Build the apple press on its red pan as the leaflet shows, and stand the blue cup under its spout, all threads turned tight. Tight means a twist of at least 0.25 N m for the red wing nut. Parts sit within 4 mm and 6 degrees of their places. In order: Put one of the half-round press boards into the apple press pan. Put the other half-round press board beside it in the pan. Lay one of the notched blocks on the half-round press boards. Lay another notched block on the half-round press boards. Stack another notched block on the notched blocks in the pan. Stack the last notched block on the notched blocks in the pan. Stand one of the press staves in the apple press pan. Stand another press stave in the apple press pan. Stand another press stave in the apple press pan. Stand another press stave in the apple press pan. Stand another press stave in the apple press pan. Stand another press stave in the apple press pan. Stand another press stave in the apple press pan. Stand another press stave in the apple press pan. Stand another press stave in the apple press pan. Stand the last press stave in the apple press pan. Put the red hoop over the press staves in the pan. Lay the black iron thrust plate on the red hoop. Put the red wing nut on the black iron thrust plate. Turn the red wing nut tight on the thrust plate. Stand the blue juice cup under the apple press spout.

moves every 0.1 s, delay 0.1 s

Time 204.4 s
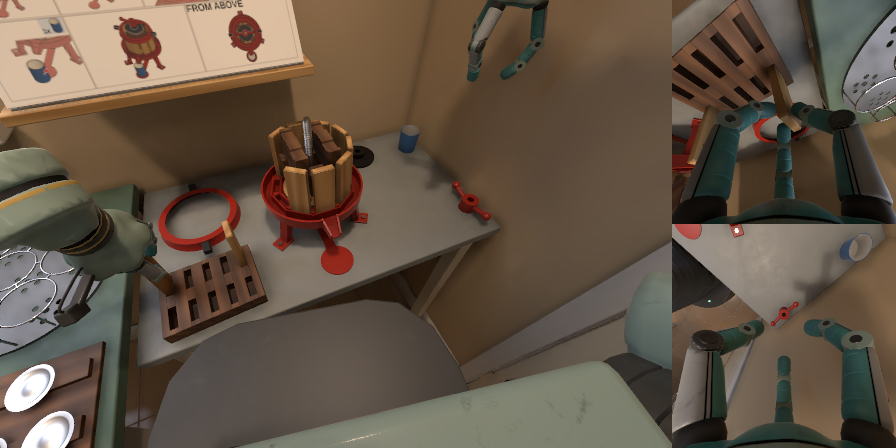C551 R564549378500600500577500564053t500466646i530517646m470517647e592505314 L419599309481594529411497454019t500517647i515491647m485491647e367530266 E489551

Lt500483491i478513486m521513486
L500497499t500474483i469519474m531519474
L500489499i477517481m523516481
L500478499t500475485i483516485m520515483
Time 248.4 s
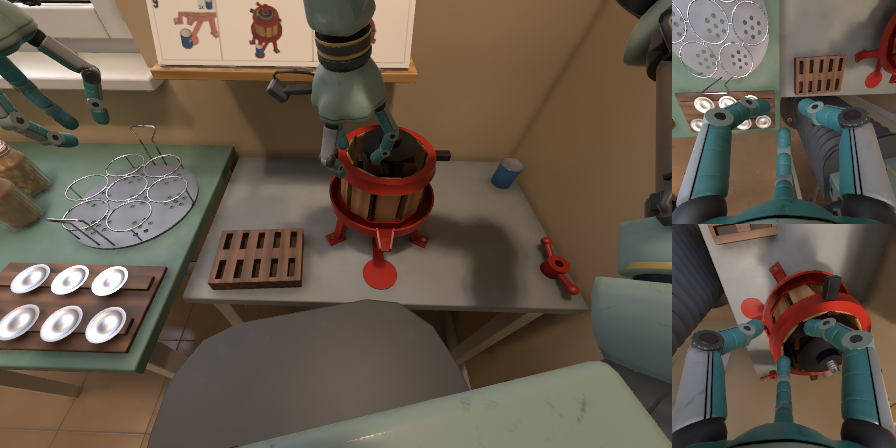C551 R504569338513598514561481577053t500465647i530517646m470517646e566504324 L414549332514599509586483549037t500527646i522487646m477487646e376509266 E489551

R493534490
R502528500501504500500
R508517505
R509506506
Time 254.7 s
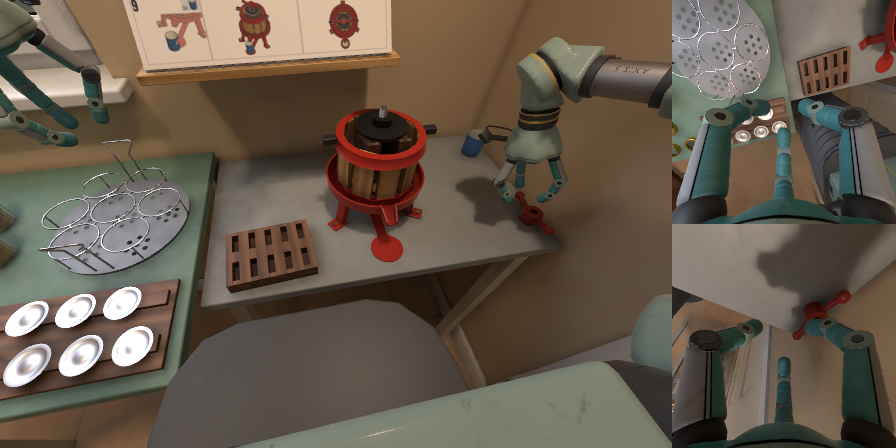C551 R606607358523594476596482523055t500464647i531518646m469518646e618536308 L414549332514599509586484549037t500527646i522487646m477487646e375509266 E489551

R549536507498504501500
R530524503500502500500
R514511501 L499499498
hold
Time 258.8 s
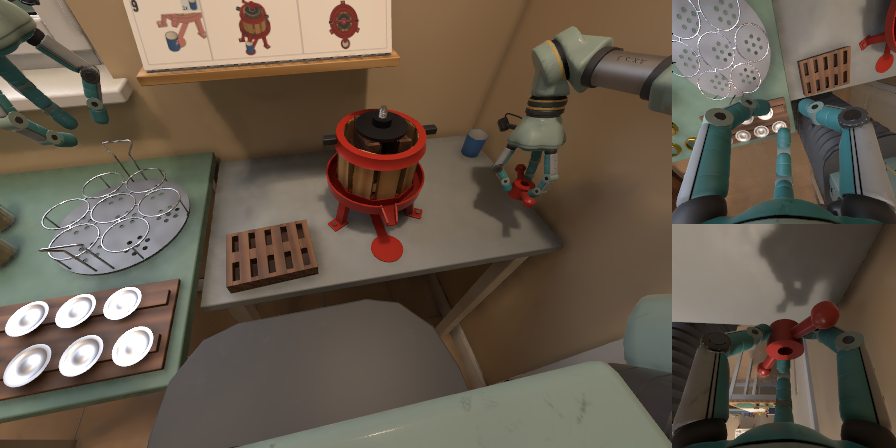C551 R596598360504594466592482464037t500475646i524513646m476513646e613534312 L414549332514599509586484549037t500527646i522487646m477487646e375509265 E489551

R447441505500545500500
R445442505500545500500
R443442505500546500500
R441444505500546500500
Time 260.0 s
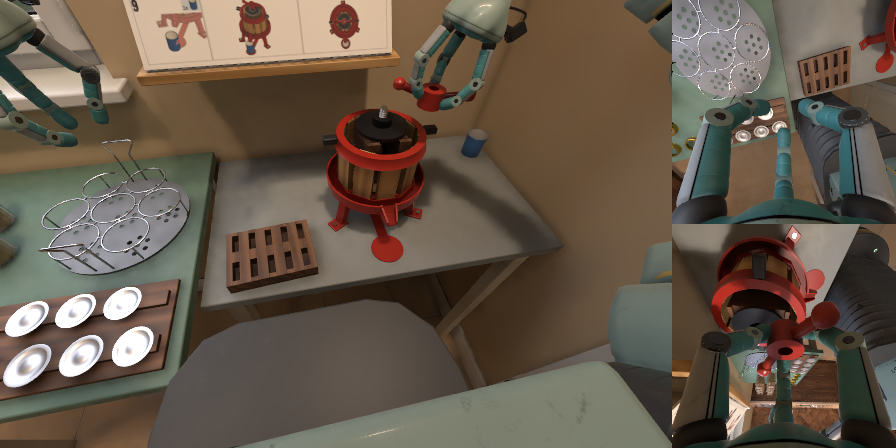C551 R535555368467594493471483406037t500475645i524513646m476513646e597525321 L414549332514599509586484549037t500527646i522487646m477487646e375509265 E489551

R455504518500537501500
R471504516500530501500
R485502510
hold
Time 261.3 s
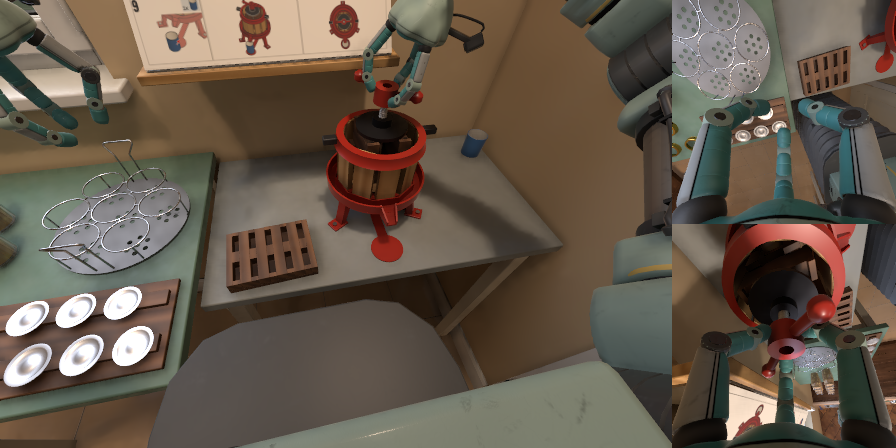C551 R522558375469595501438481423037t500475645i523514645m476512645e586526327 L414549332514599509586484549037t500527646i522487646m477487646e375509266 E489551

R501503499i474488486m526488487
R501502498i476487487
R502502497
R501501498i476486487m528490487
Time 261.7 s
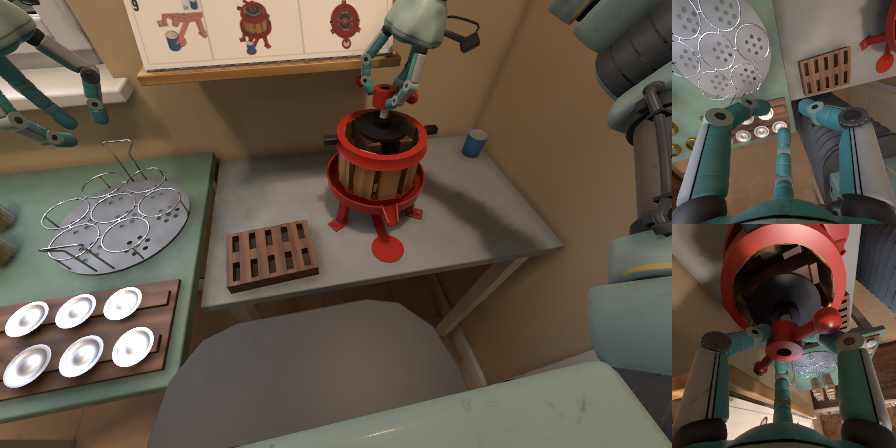C551 R522560375472596498438480424037t500475645i521515645m474511646e585526328 L414549332514599509586484549037t500527646i522487646m477487646e376509265 E489551

R501501499
R500501499
hold
Rt500517492i474485485
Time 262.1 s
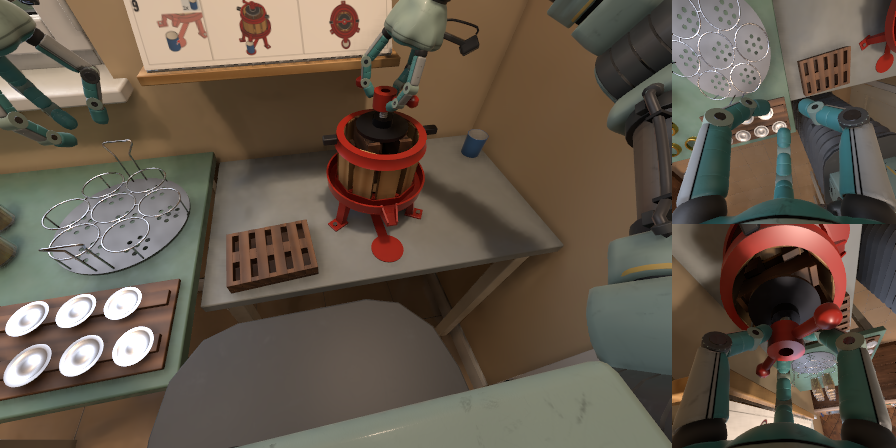C551 R522561375472596499438481424036t500476645i523515646m476514646e586526328 L414549332514599509586484549037t500527646i522487646m477487646e376509265 E489551

hold
hold
R500499499500508500500
R500498498500515500500
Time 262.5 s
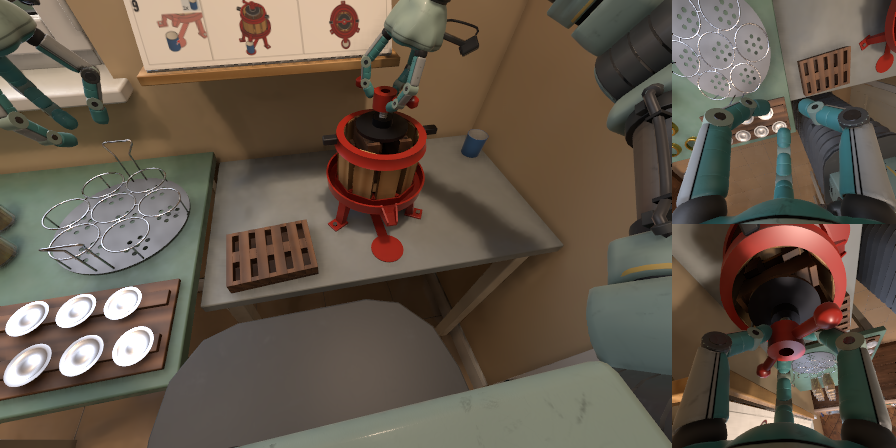C551 R522561375472596499437481425036t500476645i523514646m476514645e586526328 L414549332514599509586484549037t500527646i522487646m477487646e376509266 E489551

R501496498500521500500
R501494498500521500500
R500494498500515500500
hold
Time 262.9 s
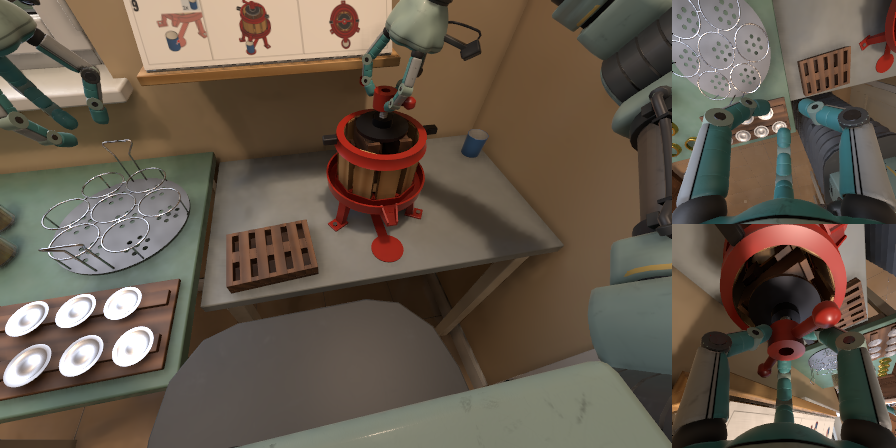C551 R522560375472596506421481442036t500476645i524514646m476514646e588527327 L414549332514599509586484549037t500527646i522487646m477487646e376509265 E489551

hold
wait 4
R501498498
R502498498
hold
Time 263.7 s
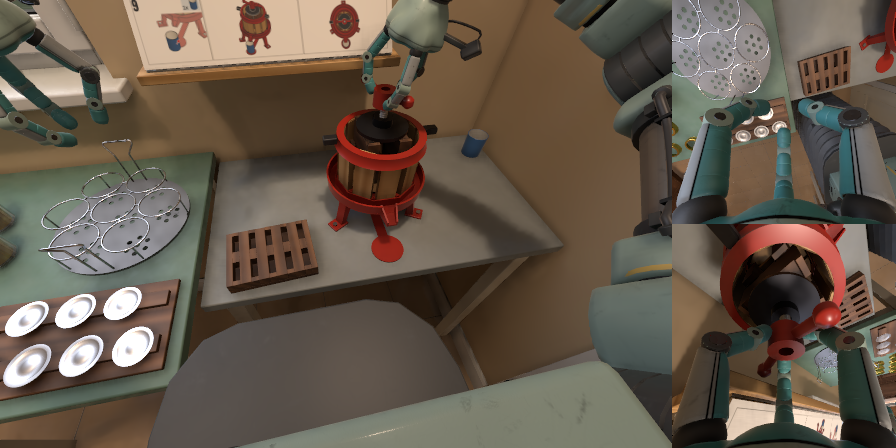C551 R522560375472596506420481443036t500476645i524514646m476514646e588527327 L414549332514599509586484549037t500527646i522487646m477487646e376509265 E489551

hold
hold
hold
R500497498501494500500t500516493i473486484m526488487
R500496498502487499500
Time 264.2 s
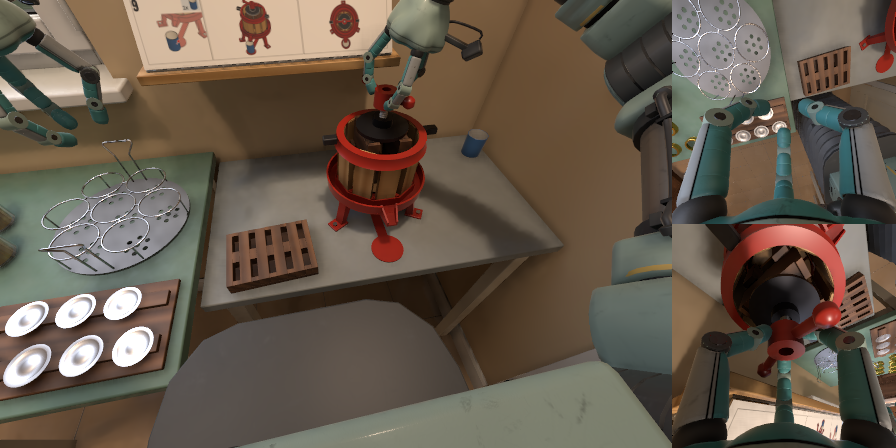C551 R523560375472596506420481443036t500476645i524514646m476514646e588527327 L414549332514599509586484549037t500527646i522487646m477487646e376509265 E489551

R500496497503481499500
R500496498503479499500
R500497498502480500500
R500498499501482500500
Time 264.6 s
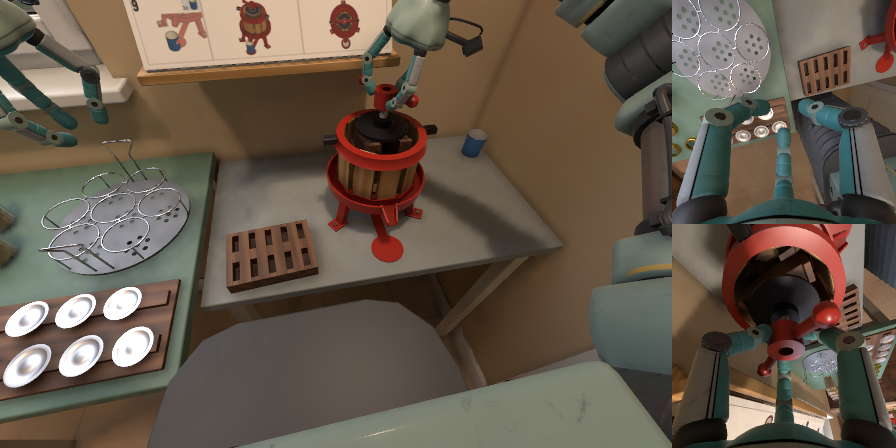C551 R522559374473596503434483427037t500476645i524514646m476514645e587526327 L414549332514599509586484549037t500527646i522487646m477487646e376509265 E489551

R500499499500487500500
R500500499
R500501498
R501502498
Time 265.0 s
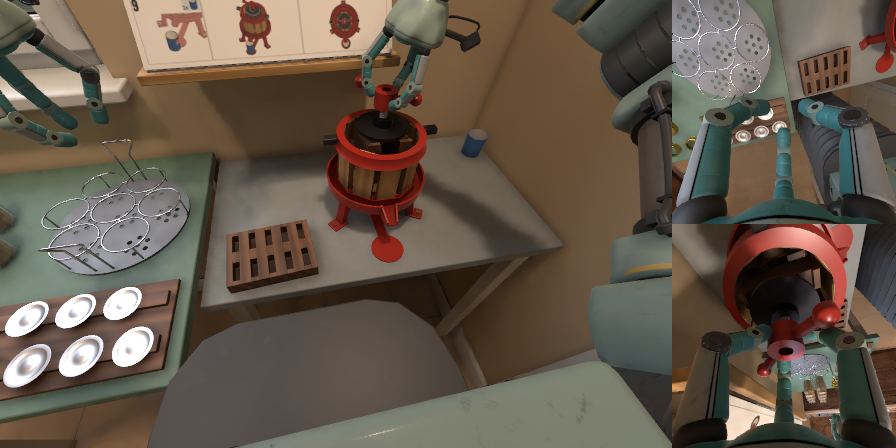C551 R522560374472596499445483418037t500476645i524514646m476514645e586525327 L414549332514599509586484549037t500527646i522487646m477487646e376509265 E489551

R501502498
R501502499
R500501499
hold
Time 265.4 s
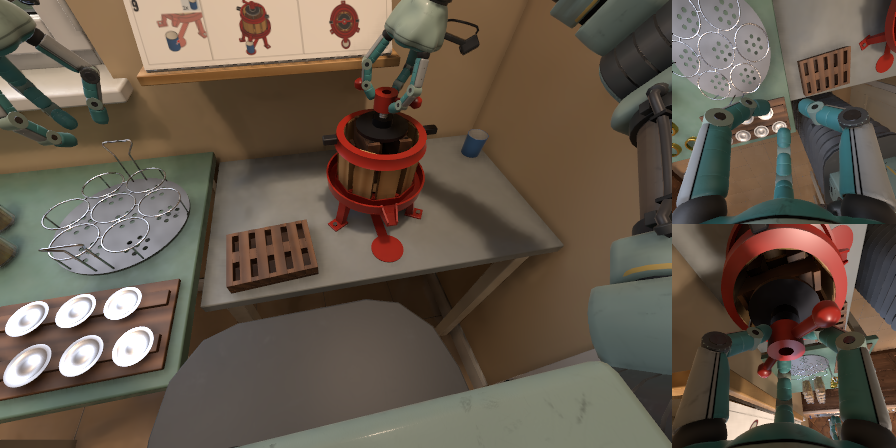C551 R523561375472596499445484418036t500476645i524514646m477514645e586526327 L414549332514599509586484549037t500527646i522487646m477487646e376509265 E489551

Ri472487484m526489488
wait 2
R500500498500508500500
R500500498500516500500
R500500497500522500500
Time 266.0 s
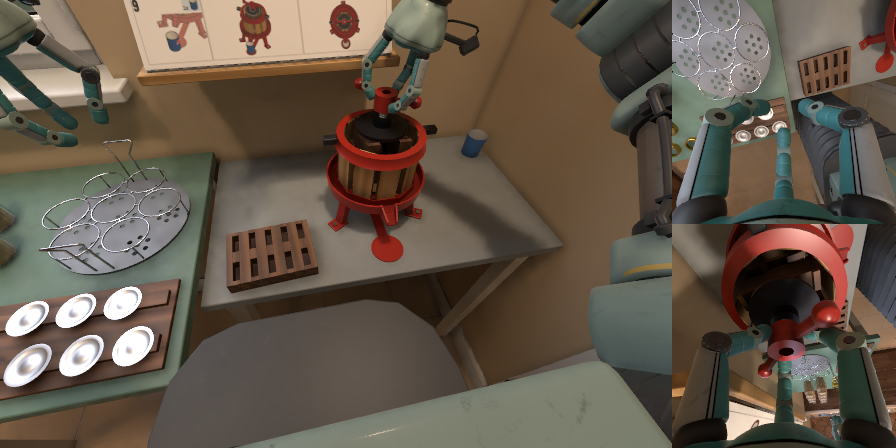C551 R523561375472596501439484422036t500476645i524514646m477514645e587527327 L414549332514599509586484549037t500527646i522487646m477487646e376509266 E489551

R500500497500524500500
R500499497500524500500
R500499498500523500500
R500496498500517500500
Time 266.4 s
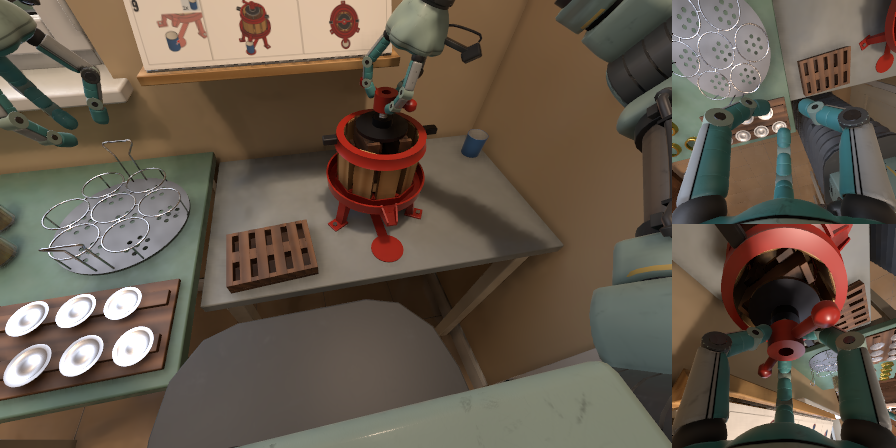C551 R523561374474596509420484442036t500476645i524514646m477514646e589528327 L414549332514599509586484549037t500527646i522487646m477487646e376509265 E489551

R500494498
hold
hold
hold
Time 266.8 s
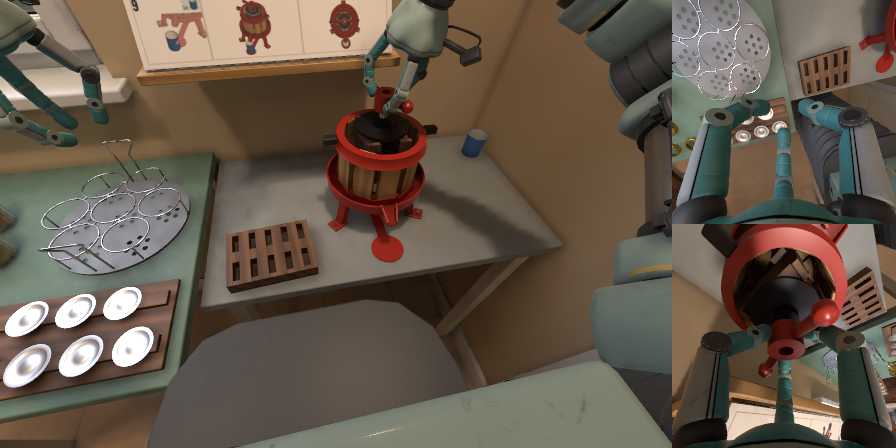C551 R523561374475596511416484448036t500476645i524513646m477514646e590527326 L414549332514599509586484549037t500527646i522487646m477487646e375509265 E489551

hold
R500496499t500508497i484493493m513494495
Rt500501500i499500500m501500500
Rt500499500i501501500m499501500
Rt500498500i502501500m498501500
R500498498t500497499i502501499m497502499
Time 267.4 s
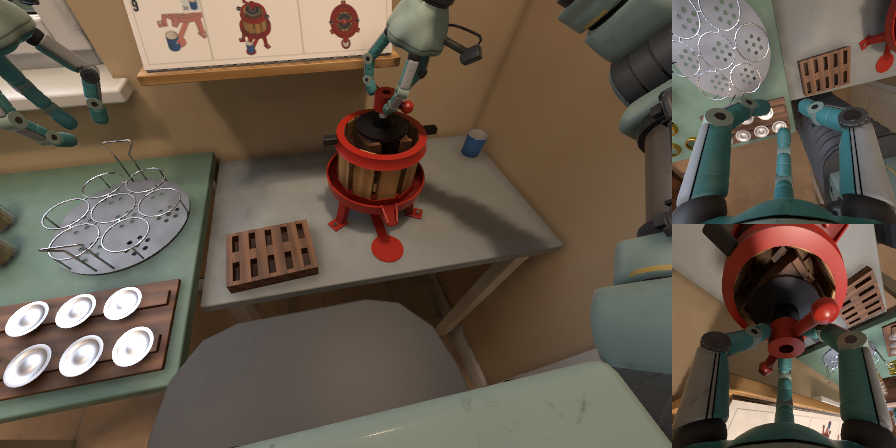C551 R523560374474596511416484448042t500473646i527515647m475515646e589527326 L414549332514599509586484549037t500527646i522487646m477487646e375509265 E489551

Rt500493500i504503500m494503500
Rt500493500i504503500m495502500
Rt500494501
Ri501501500
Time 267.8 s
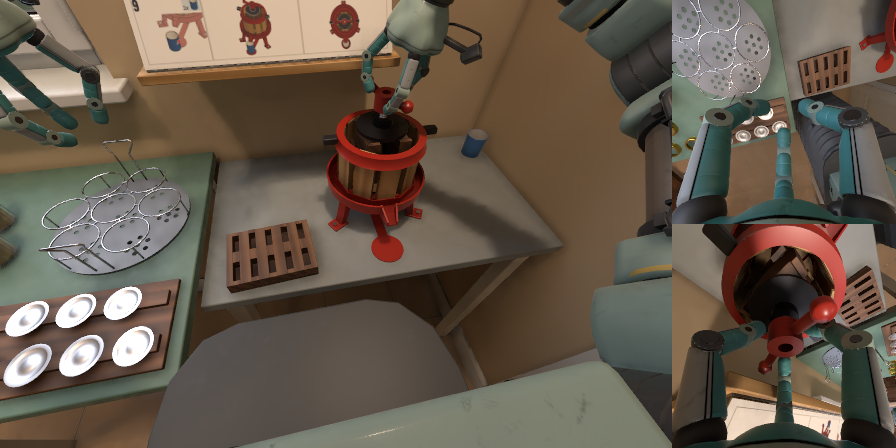C551 R522560374474596511416484448053t500466646i531517646m470518646e589527326 L414549332514599509586484549037t500527646i522487646m477487646e376509265 E489551

hold
R501492498500500499500
R500480496502499497500
R499467494506497490500
R498460492513494480500
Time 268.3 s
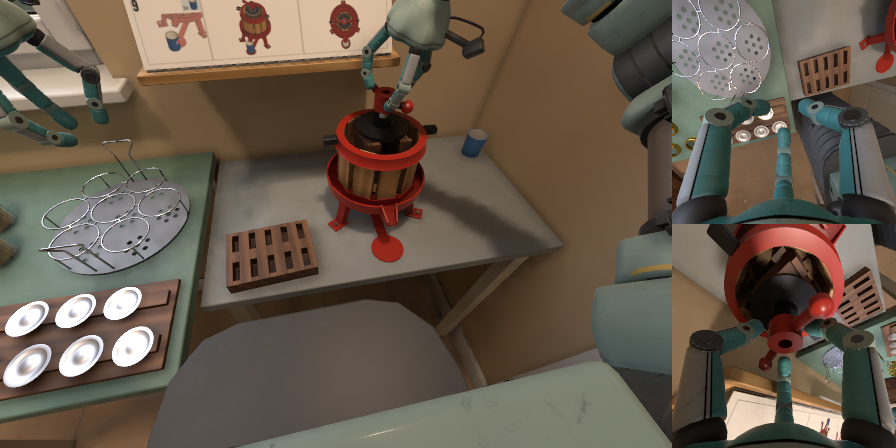C551 R522555374478597513416487447054t500465647i531518646m470518646e588523326 L414549332514599509586484549037t500527646i522487646m477487646e375509265 E489551

R497461491519491470500
R497469491522489463500
R499477492522489459500
R502482492521490458500
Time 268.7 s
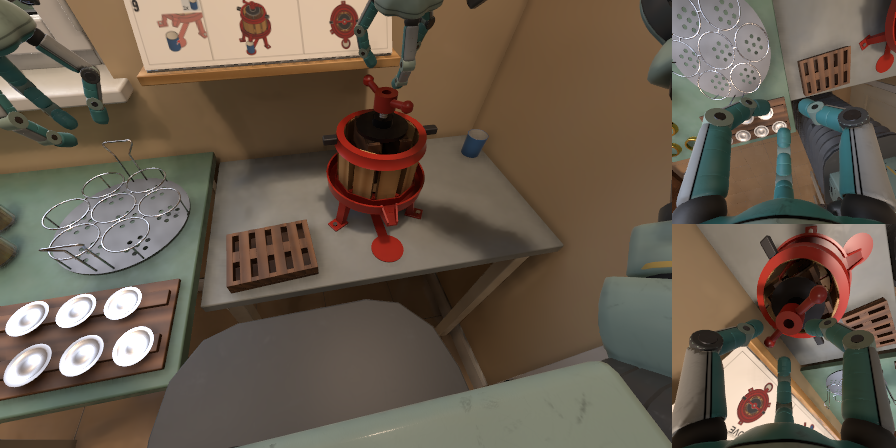C551 R523544372517591537429537440054t500465647i531518646m470518646e578506322 L414549332514599509586484549037t500527646i522487646m477487646e376509266 E489551

R507481492520492457500
R514478491519493457500
R524480491517494458500
R532486492514496462500
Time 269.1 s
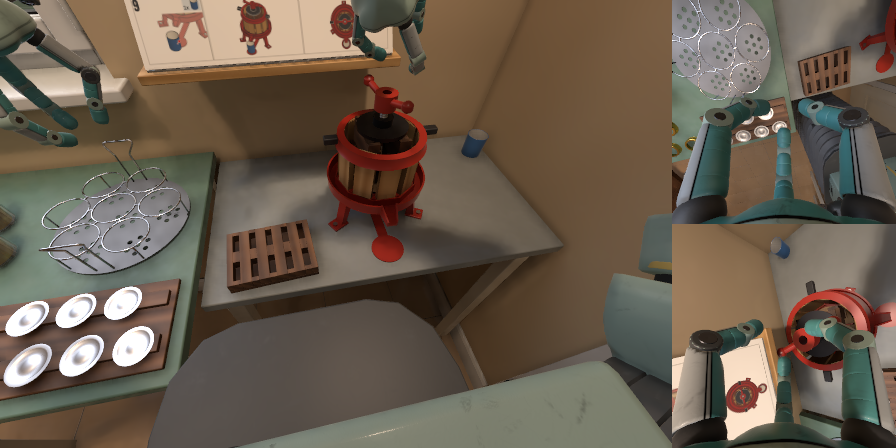C551 R527537370548568555458573447054t500465647i531518646m470518646e566491314 L414549332514599509586483549037t500527646i522487646m477487646e376509266 E489551

R531493494510497471500
R521497497505499483500
hold
hold
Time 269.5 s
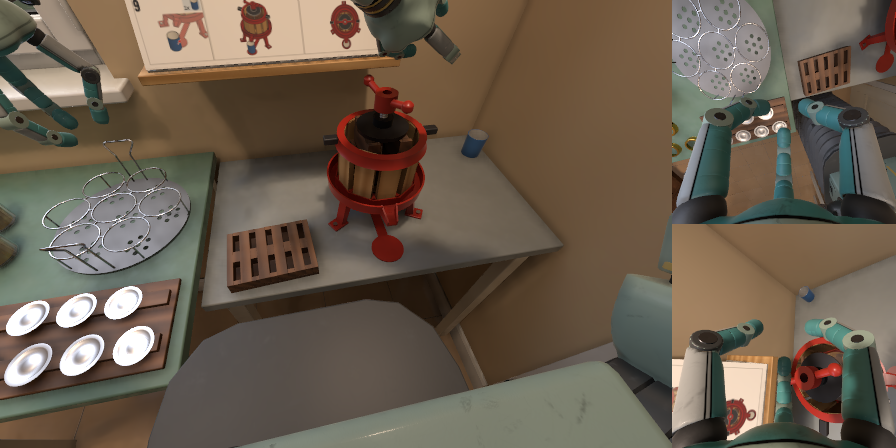C551 R535535369562548562480586453054t500465647i531518646m470518646e562486310 L414549332514599509586484549037t500527646i522487646m477487646e376509266 E489551

hold
hold
Rt500509500i493496501m489506501
Rt500507503i494497502m487507502
Rt500507503i494497502m487507501
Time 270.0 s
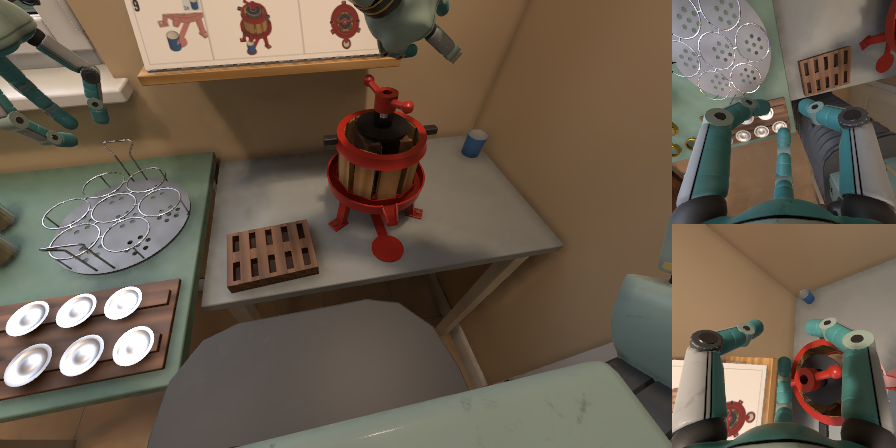C551 R535535369562548562480586453053t500469647i528516647m465520647e562486310 L414549332514599509586483549037t500527646i522487646m477487646e376509266 E489551

Rt500507502i494497501m486508500
Rt500510500i494497501m486508499
Rt500512499i494497501m486508499
Rt500513498i494496501m486508498
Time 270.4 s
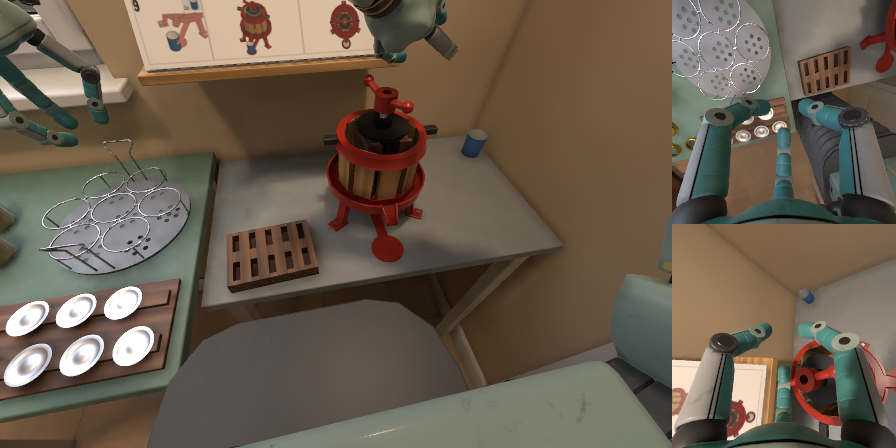C551 R535535369562548562480586453054t500479649i521513649m448530647e562486310 L414549332514599509586483549037t500527646i522487646m477487646e376509266 E489551

Rt500511498i493496500m486508497
Rt500507498i492495498m487508496
Ri491494497m487508495
Ri492495497m487508494
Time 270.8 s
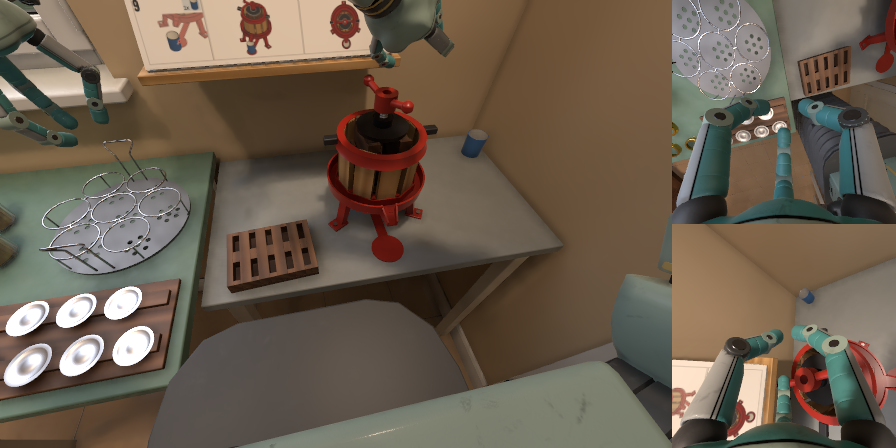C551 R535535369562548562480586453052t500492647i513508649m432539644e562486310 L414549332514599509586483549037t500527646i522487646m477487646e376509266 E489551

Rm487507494
Rm488506493
Rm491505495
Rm493504496
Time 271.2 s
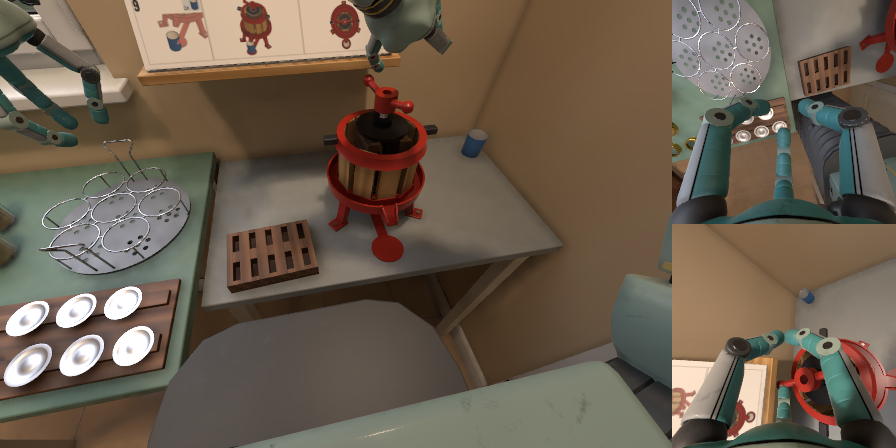C551 R535535369562548562480586453059t500492647i508504647m417547637e562486310 L414549332514599509586483549037t500527646i522487646m477487646e376509266 E489551

R502499499m495503497
R502500500m495503497
Rm495503497
Rm496503497
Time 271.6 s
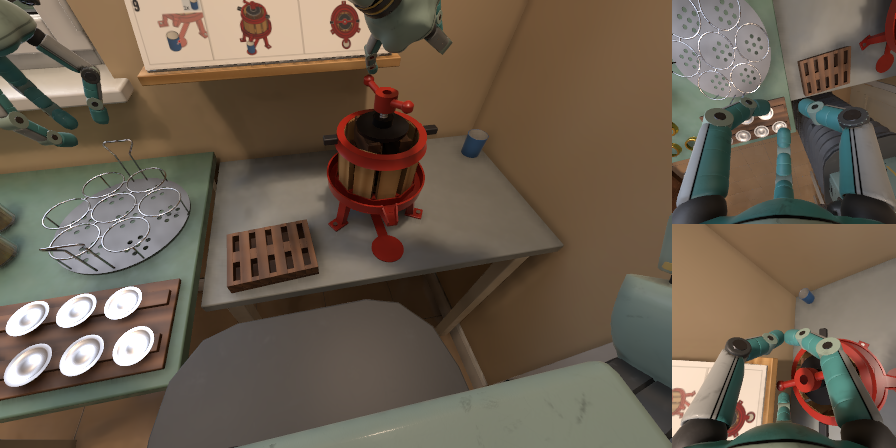C551 R536535369562548562480586453064t500492647i508504647m410552633e563486310 L414549332514599509586483549037t500527646i522487646m477487646e376509266 E489551

R502499499m496503497
Rm496502496
Rm496502496
Rm497502497
R501504499
R501513499
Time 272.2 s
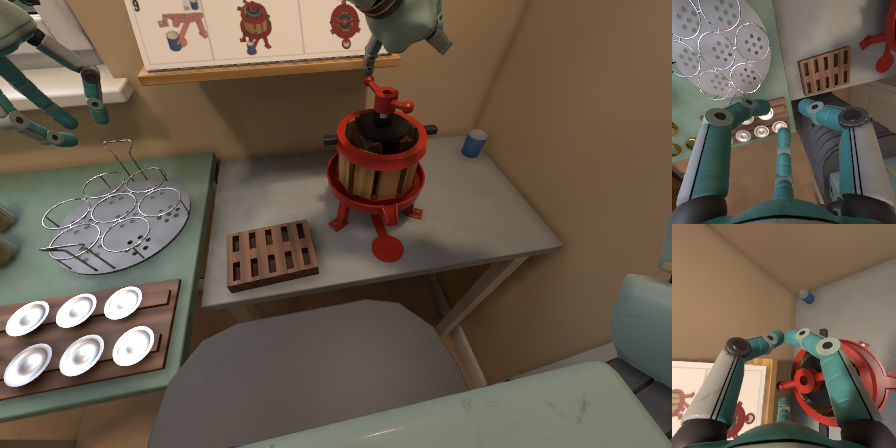C551 R536536370562548562480586453069t500492647i508504647m404556628e563486310 L414549332514599509586483549037t500527646i522487646m477487646e376509266 E489551

R501523499m498501498
R501528499
R505524506
R510514517
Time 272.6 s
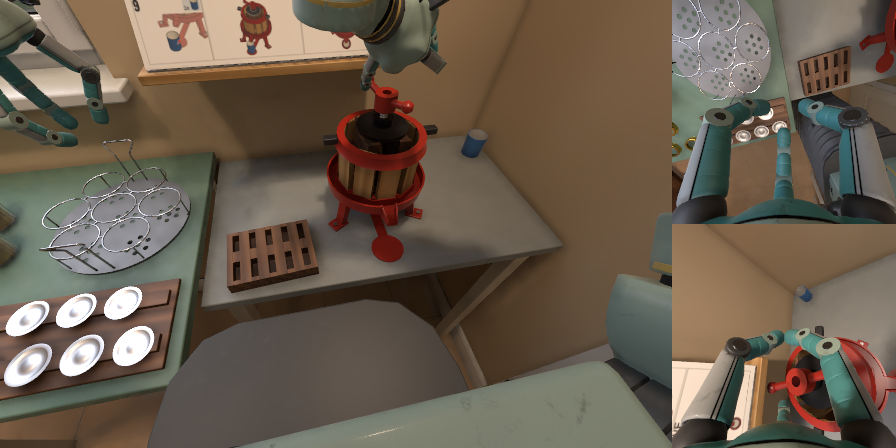C551 R536544370562548562480586453069t500492647i508504647m404556628e562490313 L414549332514599509586483549037t500527646i522487646m477487646e376509266 E489551

R520506524
R530501523
R537500513
R541500500m498500499e536507496
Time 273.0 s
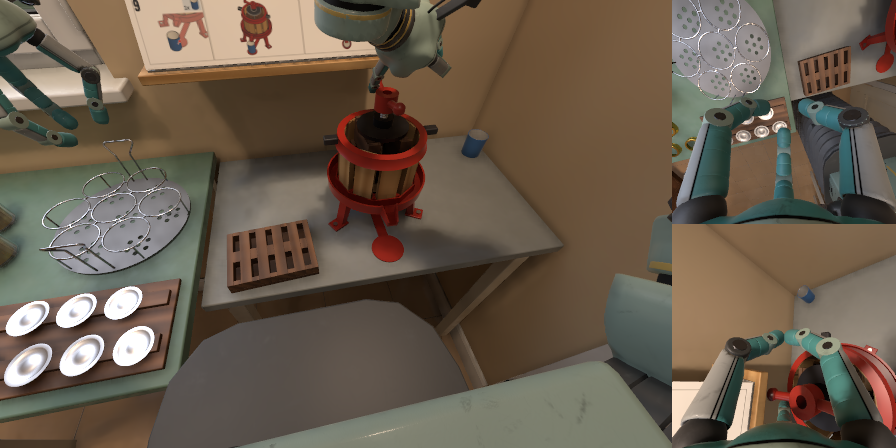C551 R544546377562549562480586452070t500492647i508504647m403556627e569493315 L414549332514599509586483549037t500527646i522487646m477487646e376509266 E489551

R537499485m497500498
R530499472
R517499464
R503500460m501502500
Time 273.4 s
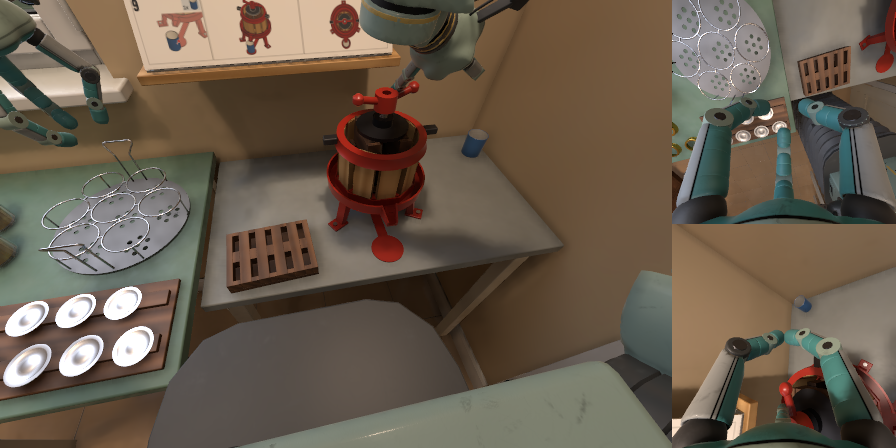C551 R554546371562549562480586453072t500492647i508504647m399556624e579492311 L414549332514599509586484549037t500527646i522487646m477487646e376509265 E489551

R488500463m501504499
R475501470m502507498
R466500482m502507498
R461500496m501505498
